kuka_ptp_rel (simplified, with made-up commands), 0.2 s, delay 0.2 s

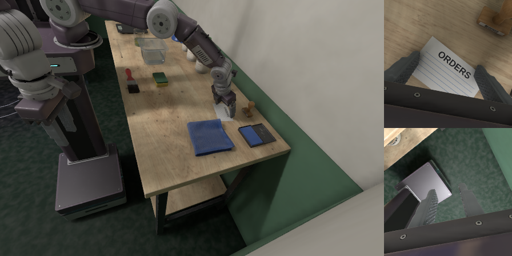R joints -44 47 83 0 50 -25, 380 125 153, 0 0 -100, 93 -36 0, 40. L joints 64 82 46 -28 35 59, 256 753 18, -9 42 -90, 97 22 0, 99. Torso joints 812. Camera 781 271 574, -58 36 -73, 37 92 15

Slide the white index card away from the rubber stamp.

R: PTP_REL {A1 0.09, A2 -0.19, A3 0.36, A4 0.04, A5 -0.21, A6 -0.12}
L: PTP_REL {A1 -0.83, A2 -5.63, A3 5.81, A4 0.60, A5 -0.69, A6 -2.10}
L: GRIP(70.5)
